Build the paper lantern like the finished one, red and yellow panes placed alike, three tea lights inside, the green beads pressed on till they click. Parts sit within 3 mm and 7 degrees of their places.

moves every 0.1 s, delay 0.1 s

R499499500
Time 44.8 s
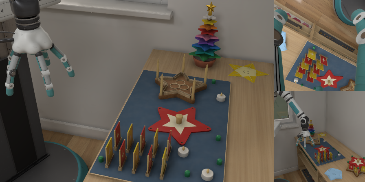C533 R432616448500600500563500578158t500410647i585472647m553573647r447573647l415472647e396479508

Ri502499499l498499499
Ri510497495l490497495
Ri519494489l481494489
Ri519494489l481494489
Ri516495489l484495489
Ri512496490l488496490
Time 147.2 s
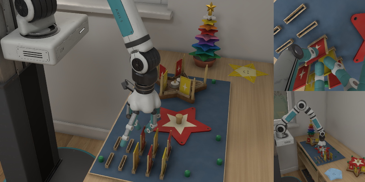C533 R506676465499600500597501474016t500484647i613464629m510513647r491513647l387463629e461528499

R499505500
hold
hold
Rt500502500m498498500r501498500
Rt500506500m496496500r503495500
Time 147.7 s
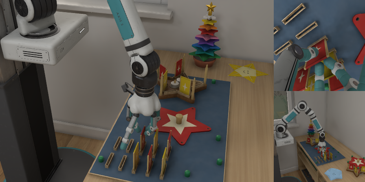C533 R506677465499600500597501474016t500484647i613464629m510513647r491513647l387463629e461529499

hold
Rt500506500m496495500r503495500
Rt500506499m496495499r504495499
Rt500506499m495494501r505494501
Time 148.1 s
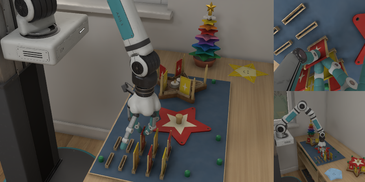C533 R506677465499600500597501474005t500490647i613464629m506509648r493508648l387463629e461529499

Rt500502499m496495501
Rt500504497i497501502m497496496r504496496l503501503
Ri495501504l505502505
Ri494502505l506502505
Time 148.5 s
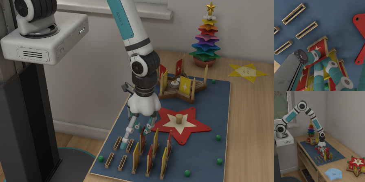C533 R506677465499600500597501474003t500491647i610464631m506507649r493507649l389464630e461529499

Rl506502505
Ri495501504r503497497
Ri495501504l505502504
R499498500i495501504
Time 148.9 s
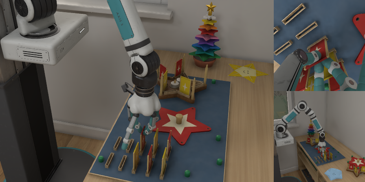C533 R506677465499600500597501474003t500492646i605466636m507508647r493508647l395466635e461529499

R499487501500501500500
R500474502500503500500
R502460507500508500500
R505454514500513500500
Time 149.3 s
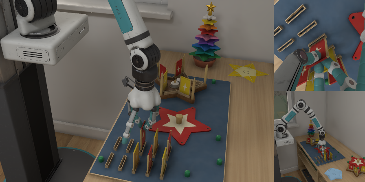C533 R506667466499600500595501468003t500492646i602467638m506508647r493508647l397467638e457523503

R510456525500516500500
R514463535501517500500
R517470542501517500500
R517477545500516500500
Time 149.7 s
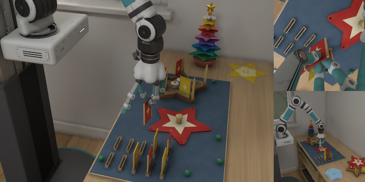C533 R512651480499600500584500446003t500492646i602467638m506508647r493508647l397467638e450515515

R518483547500516500500m497497498r503497498l501500500
R519487548501517500500
R520490549501517500500
R519493549501516500500
